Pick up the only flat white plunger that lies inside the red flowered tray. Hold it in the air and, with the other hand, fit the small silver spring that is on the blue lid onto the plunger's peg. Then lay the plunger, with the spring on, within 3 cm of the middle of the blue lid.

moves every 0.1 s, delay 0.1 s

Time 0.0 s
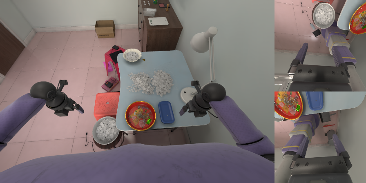C559 R561623295500600500600500508068e580577242 L426621295500600500600500508068e411566241

R500499499 L500499499
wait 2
Re501503502 Le500503501
Re501506502 Le499505501
Re501507502 Le498505501
Re502508503 L500498499e498506501
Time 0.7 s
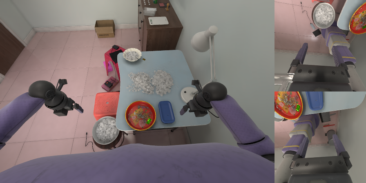C559 R561621295500600500600500508068e580577242 L426619294500600500600500508068e410565241

Re502509503 Le498507502
Re502510504 Le497508502
Re503511504 Le497509502
R501499499e503513505 Le497511502
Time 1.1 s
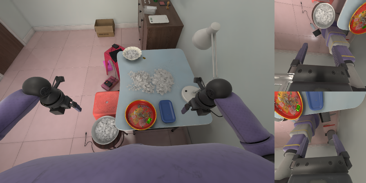C559 R561615294500600500600500508068e582575243 L426613294500600500600500508068e409562241

Re503514506 Le497511503
R500499499e502515506 Le497512503
Re502516507 Le497512503
Re503516508 Le497513504
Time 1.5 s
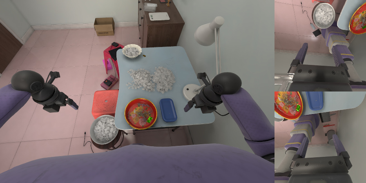C559 R561607294500600500600500508068e583574244 L427606294500600500600500508068e407559241

Re504516509 L500499499e497514504
Re506513509 Le497515504
Re510507510 Le498514504
Re513502510 Le498514505
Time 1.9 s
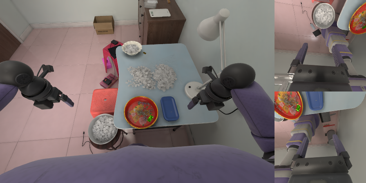C559 R561598293500600500600500508068e586570247 L427596293500600500600500508068e405556241

Re513501509 Le498515505
Re511501509 Le499515506
Re509502509 Le499515506
Re508503508 Le499515506
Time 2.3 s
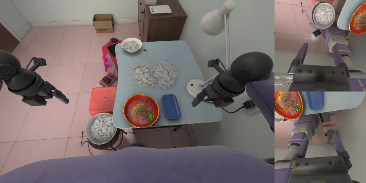C559 R561589292500600500600500508068e591562250 L427588292500600500600500508068e404553242

Re507503508 Le499515507
Re507503508 Le499515507
Re506503508 Le500516508
Re505503507 Le499514508
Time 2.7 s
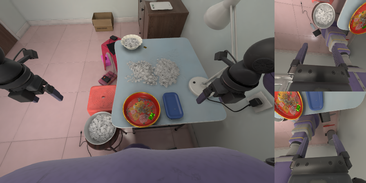C559 R561581291500600500600500508068e594555252 L427579291500600500600500508068e404551243

Re505504507 Le498510507
Re504504507 Le497507506
Re504504506 Le497505506
R501500498e503504506 L500500499e497505506
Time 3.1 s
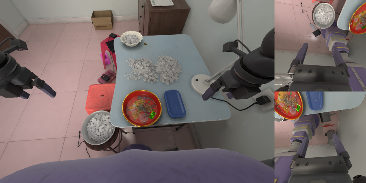C559 R561572290500600500600500508068e597547253 L427571289500600500600500508068e403545244

Re502506506 Le498507506
Re501506505 Le499506505
Re501504504 Le499503504
Re501503504 L500501498e499502503
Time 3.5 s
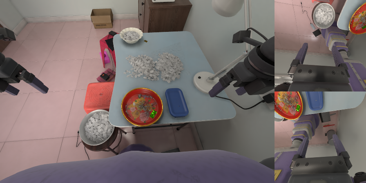C559 R561565289500600500600500508068e598542253 L427564288500600500600500508068e402540244

R501501498 Le500503504
hold
R500501499e500501502 Le500502503
Re500501502 L501501499
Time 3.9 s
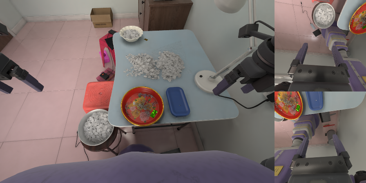C559 R561562288500600500600500508068e598539253 L427560288500600500600500508068e401537244

hold
hold
L500500499
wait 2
R500505501500498500500 L509505501500502500500
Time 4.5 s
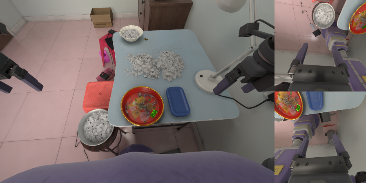C559 R561562288500600500600500508068e598538253 L427560288500600500600500508068e401537244

R499510503500496500500e499503501 L518511505500504500500e503504514
R499516506500493500500e500502501 L528517509500506500500e506503519
R499520509501491500500e499504502 L535522510500508500500e509505524
R498524510500490500500e498507504 L540526512501509499500e513508529
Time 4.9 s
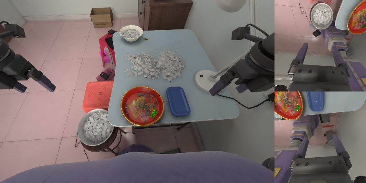C559 R560567291500600500599500516068e598539254 L436566291500600500600500501068e404538251

R498526510500489500500 L542528513501510499500e517511532
R498527511501489500500 L543530513500511500500e522516534
R497528511501488500500 L543531513500511500500
R497529510500487500500 L542532513501511499500
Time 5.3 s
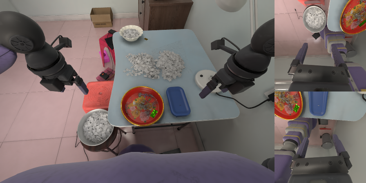C559 R559579296500600500595500532068e596544256 L454579297499600499599501486068e413544265

R497530510500487500500 L541534512501512499500
R497531510501487500500 L539535511500513499500
R497532510501487500500 L538536511500513499500
R497533509500486500500 L537537511501513499500
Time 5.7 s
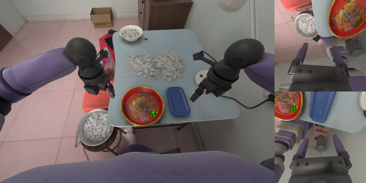C559 R558593301500600500586500551068e593552258 L472594303499600499595500468068e426553275

R497534509500485500500 L536538511501514499500
R496536508501484500500 L534540511501514499500
R497536507501485500500 L531541509501514499500
R497530506501487500500 L524534506500512499500
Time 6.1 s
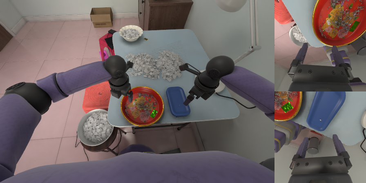C559 R557609305500600500572500569068e589559259 L487611308500600500586500449068e441561279

R498522504501490500500 L516525504500509499500
R499513501500494500500 L509515502501506499500
R499506500500497500500 L504508500501503500500
R499502500 L501504500
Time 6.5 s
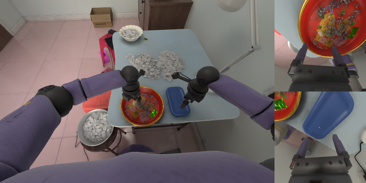C559 R556618307500600500563500578068e586562260 L494621310500600500579500439068e448564279

hold
hold
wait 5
R499499498
R498498498 L498498498
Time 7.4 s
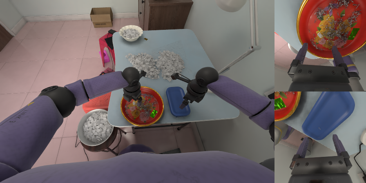C559 R556618307500600500562500578068e586562260 L494622311500600500579500439068e448564279

L498498497
R499499498 L499499498
L499500499500501500500
hold
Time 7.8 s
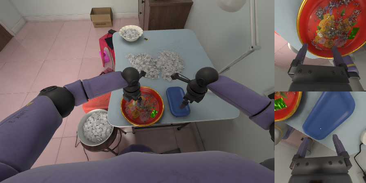C559 R556618307500600500562500578068e587562260 L494621310500600500579500438068e448564279

R499499499500499500460 L499499499500501500460
R498500499500497500460 L499501499500503500460
R497502499500494500460 L499503500499507501460
R497505499500490500464 L499505500498511503500
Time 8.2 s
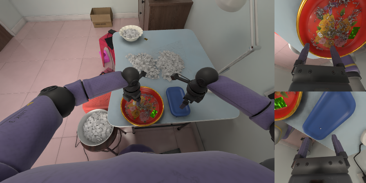C559 R556618307500600500560500580048e586562260 L494622310499600500576500435044e449564279

R496506499500486500500 L499506500498514504500
R496506499500484500500 L499507501498517504500
R496507499500483500500 L499508501498518504500
R496507499500483500500 L499508500498518504500
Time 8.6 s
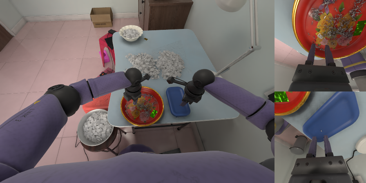C559 R554621307500600500541500591019e585563261 L494625311493600497560502420026e454564280

R497507499501483500500 L499507500498518504500
R497506499501483500500 L498506500498518505500
R497506499500483500500 L498506500498518505500
R498506499500483500500 L498507499498518504500
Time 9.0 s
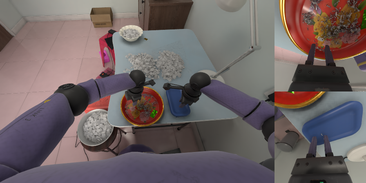C559 R553625307500600500516500599019e584564262 L493629312485599496535502406026e459563281

R499506499500484500500 L499506499498518504500
R499505498500487500500 L499504499499515503500
R499503498500490500500 L498503499499510502500
R499501499501494500500 L498502499499506502500
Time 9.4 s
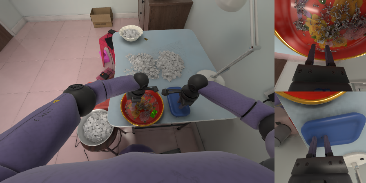C559 R553628307500600500494500600019e583564262 L493632312479598498511500401026e462564280

R499500499501497500500 L499500498500503501500
hold
hold
L499499499
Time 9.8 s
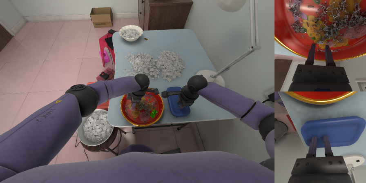C559 R553628307499600500489500599019e584564262 L493632312478597498507500400026e463564280

hold
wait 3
R499503500500503500500 L499503499
R498506501500505500500 L499506499
R498505500 L499505499
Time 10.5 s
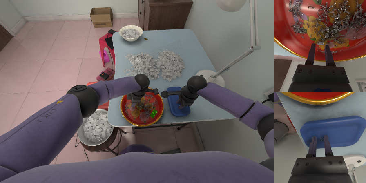C559 R553630307499600500493500600019e583565262 L493634312478597498507500400026e464564280

R499503499 L499503499
hold
L499502499
R500502500 L499503499
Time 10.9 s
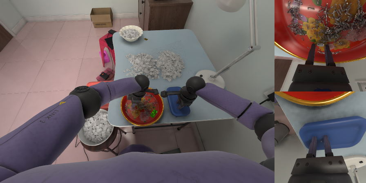C559 R553630308499600500494500600019e582566263 L493634313478597498507500400025e465565280

hold
hold
hold
hold
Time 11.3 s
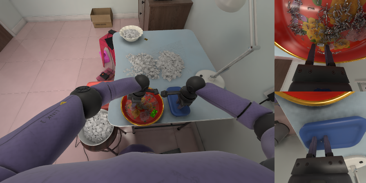C559 R553630308499600500494500600019e582566263 L493634314478597498507500400025e466565280

hold
hold
hold
hold
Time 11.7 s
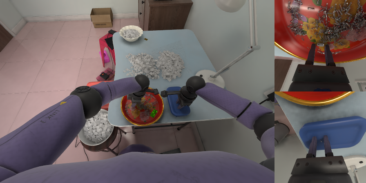C559 R553630308499600500494500600019e582566263 L493634314478597498507500400025e466565280

hold
hold
hold
hold
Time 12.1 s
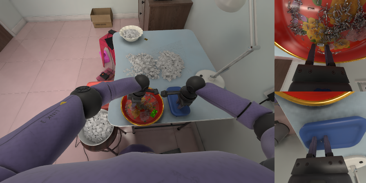C559 R553630308499600500494500600019e582566263 L493634314478597498507500400025e466565280

hold
hold
hold
hold
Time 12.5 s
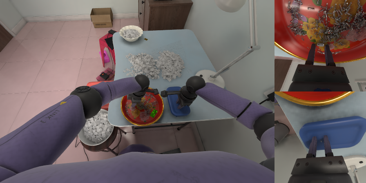C559 R553630308499600500494500600019e582566263 L493634314478597498507500400025e466565280

hold
hold
hold
hold
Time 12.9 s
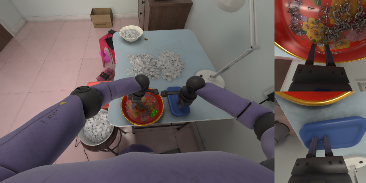C559 R553630308499600500494500600019e582566263 L493634314478597498507500400025e466565280

hold
hold
hold
hold
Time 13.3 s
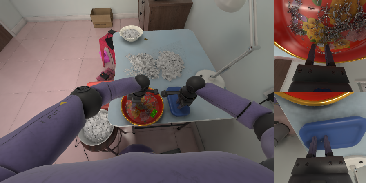C559 R553630308499600500494500600019e582566263 L493634314478597498507500400025e466565280

hold
hold
hold
hold
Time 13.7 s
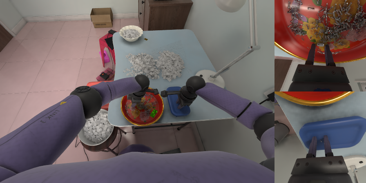C559 R553630308499600500494500600019e582566263 L493634314478597498507500400025e466565280

hold
hold
hold
hold
